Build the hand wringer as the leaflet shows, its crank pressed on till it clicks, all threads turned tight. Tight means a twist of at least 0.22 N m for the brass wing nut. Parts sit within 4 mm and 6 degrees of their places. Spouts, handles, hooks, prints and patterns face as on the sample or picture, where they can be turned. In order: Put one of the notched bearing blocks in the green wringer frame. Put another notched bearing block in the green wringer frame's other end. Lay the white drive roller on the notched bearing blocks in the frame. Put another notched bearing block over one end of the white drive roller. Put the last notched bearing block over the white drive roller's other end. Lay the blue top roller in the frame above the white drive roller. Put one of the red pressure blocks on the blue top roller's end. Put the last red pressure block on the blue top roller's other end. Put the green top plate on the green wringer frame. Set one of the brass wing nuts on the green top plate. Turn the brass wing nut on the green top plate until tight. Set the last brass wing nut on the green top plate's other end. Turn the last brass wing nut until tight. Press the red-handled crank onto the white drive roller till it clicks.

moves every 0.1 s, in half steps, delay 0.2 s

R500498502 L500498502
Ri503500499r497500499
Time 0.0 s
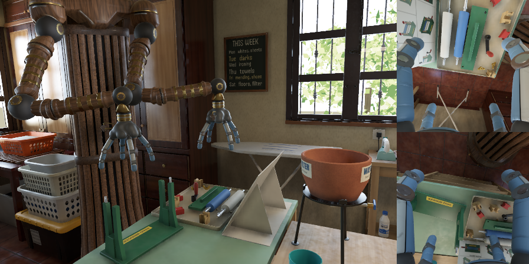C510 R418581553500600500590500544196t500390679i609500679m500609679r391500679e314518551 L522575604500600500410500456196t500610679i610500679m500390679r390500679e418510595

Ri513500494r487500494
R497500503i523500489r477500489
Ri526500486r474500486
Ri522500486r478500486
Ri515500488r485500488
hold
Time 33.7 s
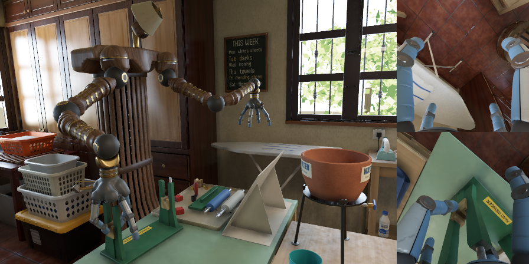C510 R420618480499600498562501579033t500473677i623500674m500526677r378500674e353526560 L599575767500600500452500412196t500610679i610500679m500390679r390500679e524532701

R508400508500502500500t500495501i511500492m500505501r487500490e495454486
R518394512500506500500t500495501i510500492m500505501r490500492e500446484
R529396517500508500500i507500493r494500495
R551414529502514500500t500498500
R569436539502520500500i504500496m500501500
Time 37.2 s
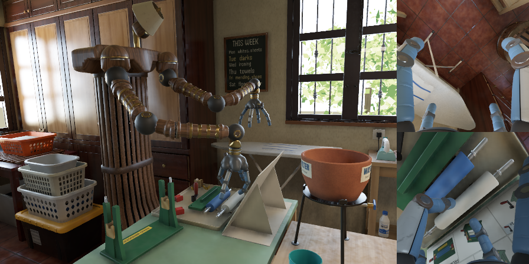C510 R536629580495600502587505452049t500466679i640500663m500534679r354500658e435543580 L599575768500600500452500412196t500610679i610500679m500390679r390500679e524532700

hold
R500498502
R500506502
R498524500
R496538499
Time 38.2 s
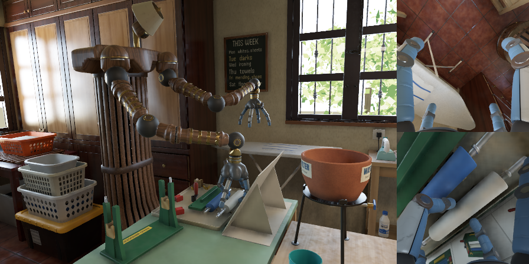C510 R535640579495600502587505452049t500466679i640500663m500534679r354500658e436547583 L599575767500600500452500412196t500610679i610500679m500390679r390500679e524532700

hold
hold
Rt500506500m500495500
Rt500511500m500489500
Rt500505498i505500495m500493497r501500501
Rt500514492i503500498m500478488r505500504
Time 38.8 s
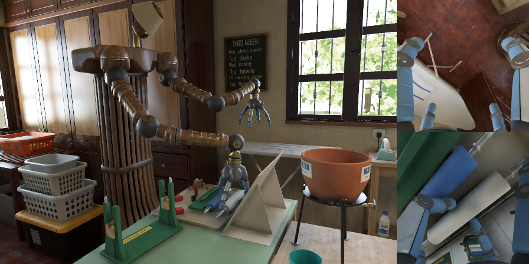C510 R535640580495600502587505452041t500470679i640500663m500530679r354500658e436547584 L599575768500600500452500412196t500610679i610500679m500390679r390500679e524532700

Rt500527482i499500500m500461472r507500506
Rt500535475i496500503m500452462r508500506
R498484501i492500506m500453464r508500506
R496462499t500534477i492500506m500452463r508500506e504482491
R492434492i492500506r508500505e497472479
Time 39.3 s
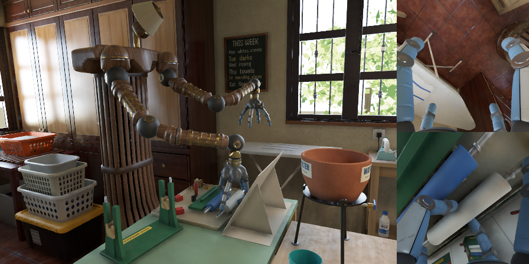C510 R535641580495600502588505452036t500473677i638500664m500528677r362500664e436548584 L599575767500600500452500412196t500610679i610500679m500390679r390500679e524532700

R483406484500502500500t500533478i492500505r508500505e487468470
R474400469i492500505r508500505e477468466
R464408452500502500500r508500505e470468464
R453424439500504500500i492500505m501451462e464470463
R445438429e457474465
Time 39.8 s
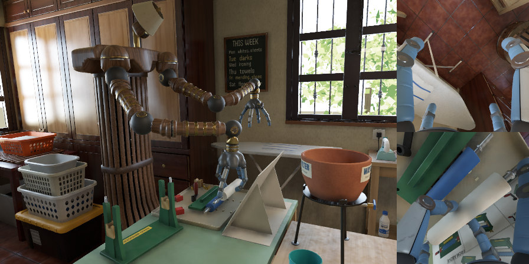C510 R530619573496600501587504451036t500473677i632500668m499528678r367500668e428540574 L599575768500600500452500412196t500610679i610500679m500390679r390500679e524532700

R440450426500504500500e454478468
R438452425500504500500e451480472
R435454429500504500500e451480474
R432454430e450480476
R430454432500504500500e450480478
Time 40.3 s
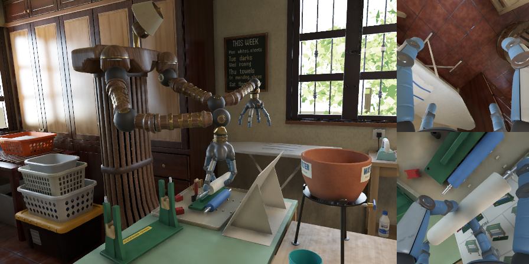C510 R515606553497600502585503448036t500473677i632500668m500528678r367500668e412535565 L599575767500600500452500412196t500610679i610500679m500390679r390500679e524532700

R427454435498504500500e447480479
R424454439498504500500e447482481
R423454443e446480483
R421452444500504500500e446478485
R420452446498504500500e446478487
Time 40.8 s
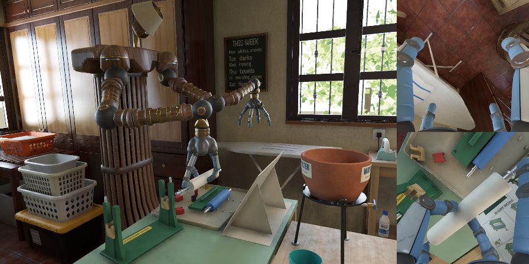C510 R495595535498600501584502445036t500473677i632500668m500528678r367500668e394531559 L598575767500600500452500412196t500610679i610500679m500390679r390500679e524532700

R417454451498504500500e445480489
R414454455500504500500e444484493
R414452457500504500500e444480495
R413454459e443478497
R410454462498504500500e443480499
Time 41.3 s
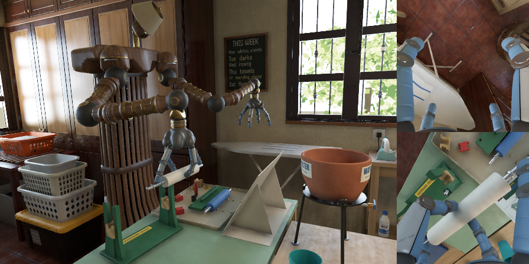C510 R472584520499600501582501442036t500473677i632500668m500528678r368500668e375527557 L599575767500600500452500412196t500610679i610500679m500390679r390500679e524532700

R409456466e440478500
R409468468500504500500e435456497
R410490470500504500500e438464502
R424520474e452496511
R448554484500502500500t500532479i492500505m501451461r508500505e476526515
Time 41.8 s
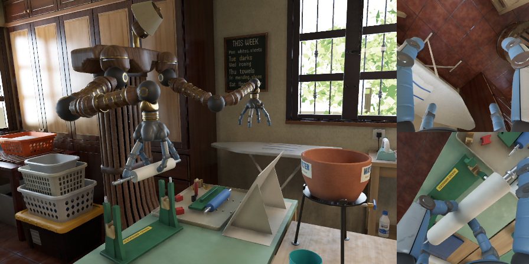C510 R450576511500600500580500440036t500473677i632500668m500528678r368500668e359521557 L598575767500600500452500412196t500610679i610500679m500390679r390500679e524532700

R471566491e493532513
R488556499e504528509
R495530503e507516504
R499508506e508506500
Re509498496
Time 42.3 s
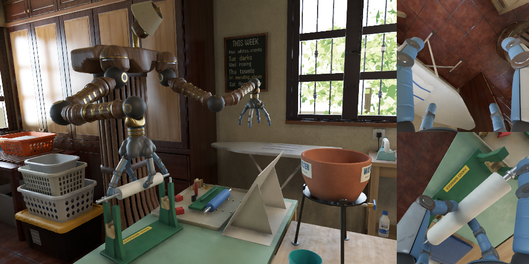C510 R440591507500600501579500439036t500473677i632500668m500528678r368500668e350526561 L599575767500600500452500412196t500610679i610500679m500390679r390500679e524532701

hold
hold
R501496504498500501500
R501500506
R499516506
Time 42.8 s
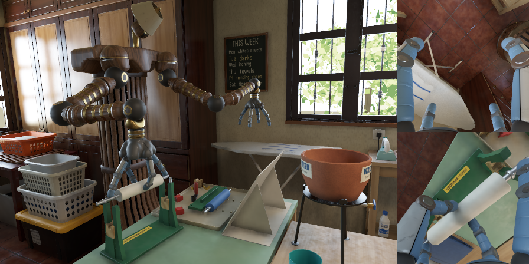C510 R440592507500600500579500439036t500473677i632500668m500528678r368500668e350526562 L598575767500600500452500412196t500610679i610500679m500390679r390500679e524532701

R499534504
R499552504
R499558504e513526507
R499556504e513522505
R499550504e513520505
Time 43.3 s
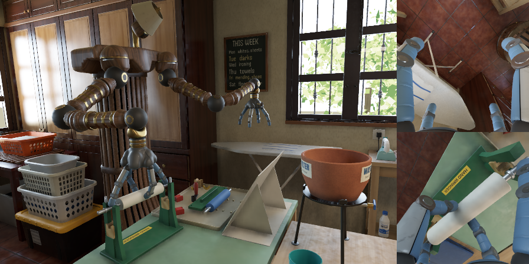C510 R440604507499600500579500439036t500473677i632500669m500528678r368500668e351532564 L599575767500600500452500412196t500610679i610500679m500390679r390500679e524532701

R499536504e513516505
R499520504e512510503
R497514503e510508500
R497512503m501450460r508500505e510508500
R499504504e511504498
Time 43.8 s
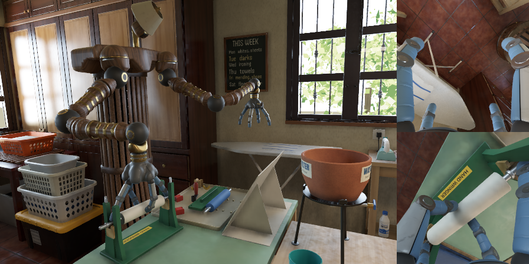C510 R440614507499600500579500439036t500473677i632500669m500528678r368500668e352536565 L599575767500600500452500412196t500610679i610500679m500390679r390500679e524531701

Re509500496
hold
hold
R500498502t500525485i494500504m501460472r506500504
Rt500509496i498500501m500485493r502500501
Rt500499500i499500500m500501500r501500500
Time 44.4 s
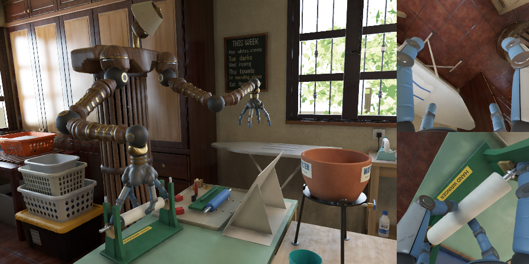C510 R440616507500600500579500439036t500473677i632500668m500528678r369500669e353537565 L599575767500600500452500412196t500610679i610500679m500390679r390500679e524532700

Rt500499500i499500500m500501500r501500500
Rt500499499i500500501m500501499r500500501
R499500504t500499499i498500501m500501499
Rt500495500i501500500m500506500r498500499
Rt500492501i505501496m500507501r497500497
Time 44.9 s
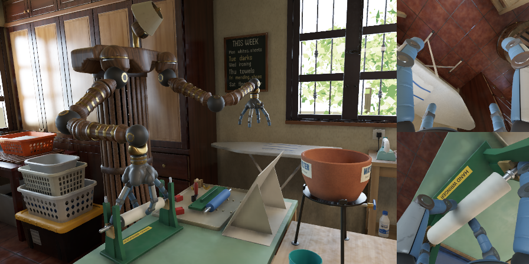C510 R440616507500600500579500439041t500470677i633499668m500531678r368500668e353537565 L599575767500600500452500412196t500610679i610500679m500390679r390500679e524532700

Rt500494501i511501492r494500496
Rt500497501i511501490r486500488
R500494502i509500492r488500490
R499474504i504500496r493500494
R499448506
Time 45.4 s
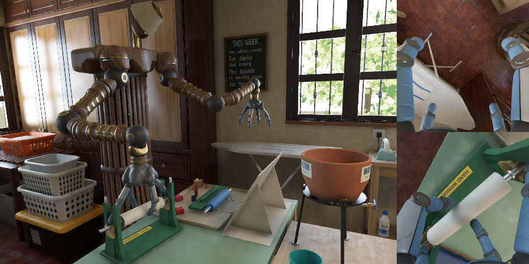C510 R440616507499600499579500439055t500463678i644500659m500537679r357500660e353537565 L599575767500600500452500412196t500610679i610500679m500390679r390500679e524532700

R499422512500496500500e495466486
R501406523500494500500t500502500m500498500e492458484
R505402540500490502500t500504500m500495500e491460486
R508412560500482502500t500504500e490468489
R511438581500476502500t500500501m500499500e488482497
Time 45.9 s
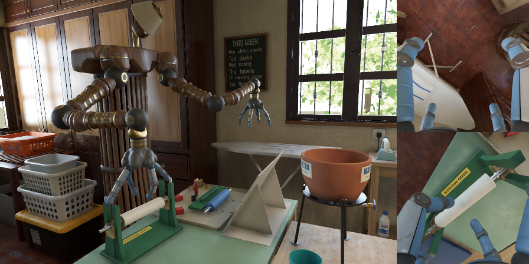C510 R440596512499600498582500443052t500464679i646500657m500536679r354500658e349529563 L598575767500600500452500412196t500610679i610500679m500390679r390500679e524532700

R514468598500470502500t500508497i498500502m500487495r503500503e489498504
R515494609501468502500t500502500i500500501m500498500r499500500e495508505
R517510611501468502500t500507497i498500502m500491496r502500502e499514506
R519518609501466502500t500513494i494500505m500483491r504500503e505516505
R521520608501466502500t500498501i501500499m500504502r499500499e512516503
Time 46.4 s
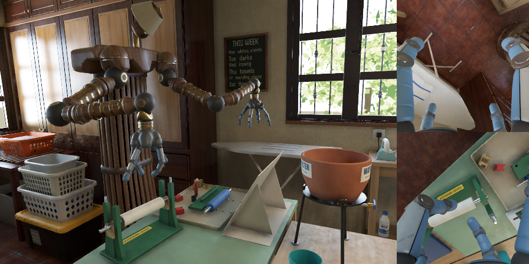C510 R444588537498600496594500467038t500470678i645500658m500528677r355500658e344528564 L598575767500600500452500412196t500610679i610500679m500390679r390500679e524532700

R523518608501468502500r497500497e521516499
R525518609501468502500i504500497r495500496e528516496
R528518605501466502500r495500496e537514492
R531516604501466502500
R533516604501466502500r499500499
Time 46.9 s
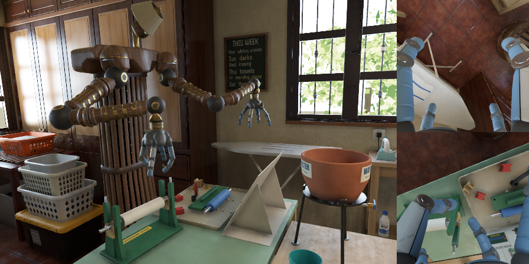C510 R450593562498600495600502494043t500469678i646500657m500531679r356500660e347531565 L599575767500600500452500412196t500610679i610500679m500390679r390500679e524532700

R535516603501468502500r499500499
R537518602501468502500e575488477
R539518602499468504500r498500498e588468468
R542516599500466502500e597484480
R546516599501466502500e600508495
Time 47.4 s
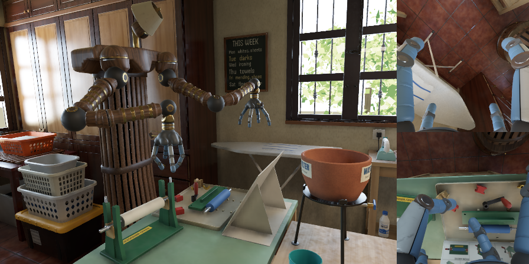C510 R460599590496600494597505526044t500468679i646500657m500532679r356500659e361533561 L598575767500600500452500412196t500610679i610500679m500390679r390500679e524532700

R549516598501468502500r497500497e604516502
R549516596501468502500
R551518595501468502500
R552516593501468502500
R554518591501468502500
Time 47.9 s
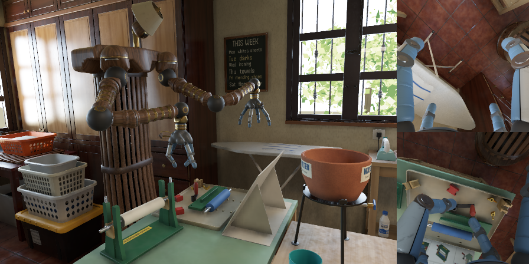C510 R473604616495600493584508554044t500468679i646500657m500532679r356500660e389533560 L599575767500600500452500412196t500610679i610500679m500390679r390500679e524532700

R557520590501468502500
R554532585500470502500e608510540
R549546578500472502500
R540564563502476500500
R528576546502484500500
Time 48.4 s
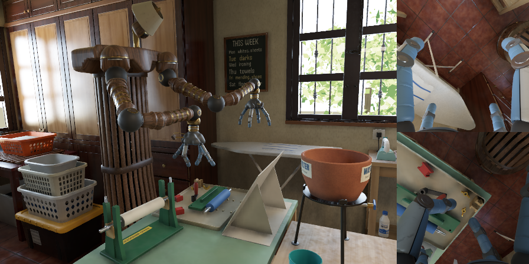C510 R488611640494599491564511576044t500468679i646500657m500532679r356500660e419537568 L599575768500600500452500412196t500610679i610500679m500390679r390500679e524532700

R513568524500492500500
R502548507500496498500
R498524500
hold
hold
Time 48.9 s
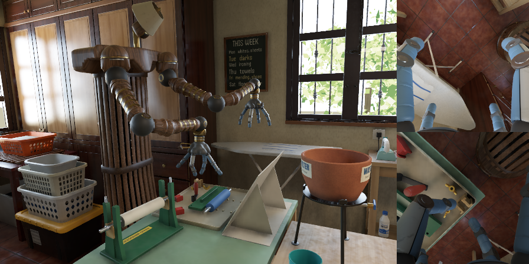C510 R494628648493599491554511583044t500468679i646500658m500532679r356500660e430544577 L599575768500600500452500412196t500610679i610500679m500390679r390500679e524532700

hold
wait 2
R496500499
R497502497
hold
hold
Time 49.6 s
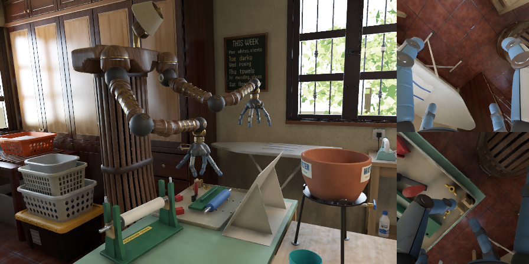C510 R494628648494599491555511583044t500468679i646500658m500532679r356500660e429545577 L599575768500600500452500412196t500610679i610500679m500390679r390500679e524532700

R498498501
hold
R498508501
R498524500
R498538500
R498544501e500512508
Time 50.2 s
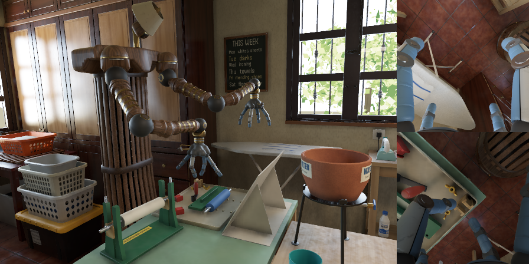C510 R494630648494599491555511583044t500468679i646500658m500532679r356500660e429546578 L599575768500600500452500412196t500610679i610500679m500390679r390500679e524532700

R498538500t500504500m500495500r498500498
R498526500
R498516500t500504500m500495500
R498506501t500501500m500498499
Rt500505498i498500502m500491496r499500499
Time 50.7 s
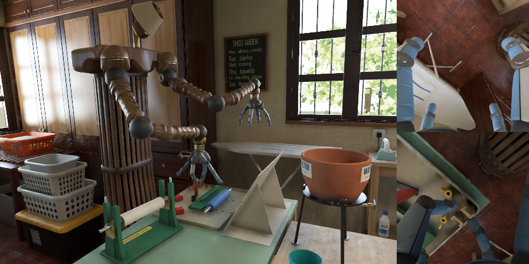C510 R494639648494599491555511583037t500472679i646500658m500528679r357500660e428548579 L599575768500600500452500412196t500610679i610500679m500390679r390500679e524532700

Rt500509496i493500506m500486493r503500503
Rt500512494i490500508m500482491r506500505
Rt500511494i491500507m500484491r508500506
Ri492500506m500485492r508500506
R498494500i492500506r507500505
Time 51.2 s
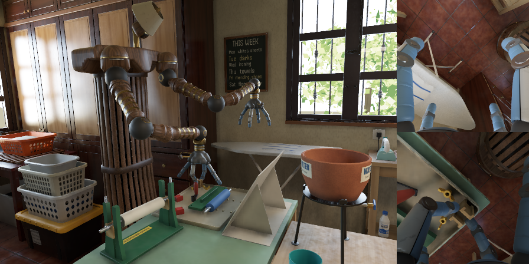C510 R494640648494599491555511583023t500477677i637500665m500520675r363500665e428549580 L599575768500600500452500412196t500610679i610500679m500390679r390500679e524532700

R497476497i492500505r507500505
R496452491i492500505
R490430473t500511495r503500502
R484418455500502500500i494500503r500500499
R479420435e462450452
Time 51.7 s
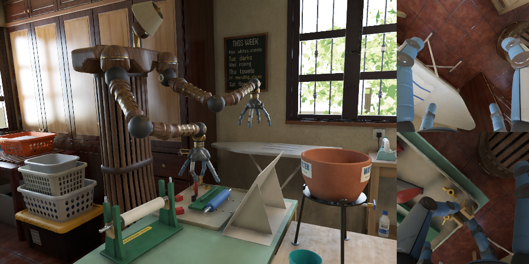C510 R493630645494599491555511583023t500477676i626500672m499520676r372500672e427545576 L599575768500600500452500412196t500610679i610500679m500390679r390500679e524532700

R475428422i495500502m501485492r501500500e452446450
R473438413i495500502m501484492r507500504e445450454
R472446409500502502500t500511494i495500502r509500505e437454456
R471452407e433456461
R469456406500502500500e432458467
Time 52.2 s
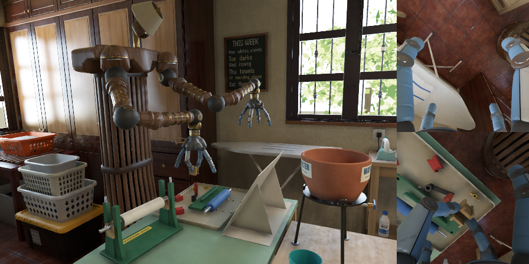C510 R487612624494599491556510582023t500478677i618500676m500520676r377500674e412531563 L599575767500600500452500412196t500610679i610500679m500390679r390500679e524532700

R469460404500504500500i498500501m500483491r503500501e431456469
R470462402
R472462403t500512494r503500501
R472462403498502501500
R469462404
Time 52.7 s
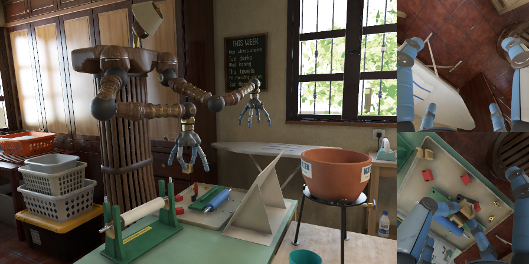C510 R479601597495600492557510581023t500478677i616500677m500520677r383500676e391520555 L599575767500600500452500412196t500610679i610500679m500390679r390500679e524532700

R469462404500502500500
R469462404500502500500e448460492
R469462404e456458494
R471462405498502501500e458466496
R471464405498504500500e461472499
